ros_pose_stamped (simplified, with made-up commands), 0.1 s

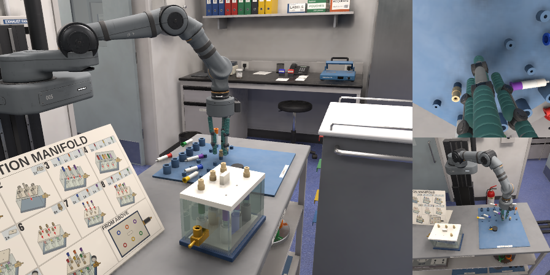R 505 406 45, 0 0 -100, 2 -100 0, 30. Base. Camera 967 -756 509, -39 87 -31, 92 40 -3
pose: {position: {x: 0.5051, y: 0.4055, z: 0.0454}, orientation: {x: -1.000, y: -0.009, z: 0.000, w: 0.002}}
gripper: {position: 0.0302}
base: {forward: 0.0000, left: 0.0000, turn_left: 0.000}

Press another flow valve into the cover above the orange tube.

pose: {position: {x: 0.5053, y: 0.4054, z: 0.0457}, orientation: {x: -1.000, y: -0.014, z: 0.000, w: 0.002}}
gripper: {position: 0.0003}
